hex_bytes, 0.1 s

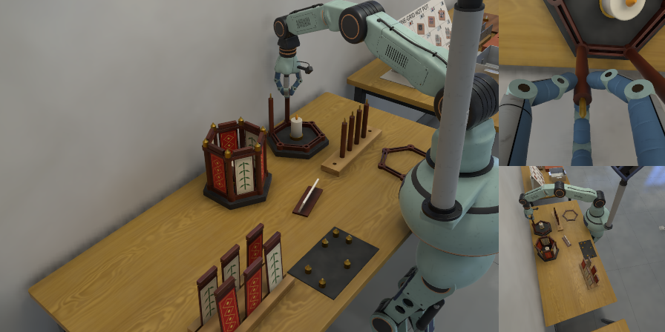R 98 908 1690, -1 100 0, -93 -1 -37, 12, tips 0 -14 146, 13 7 146, -12 7 146. Base. Camera 1069, -3 59 81, 100 4 0

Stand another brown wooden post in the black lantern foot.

800800806800800800FF78007B982085B8398337A782E82D800800800
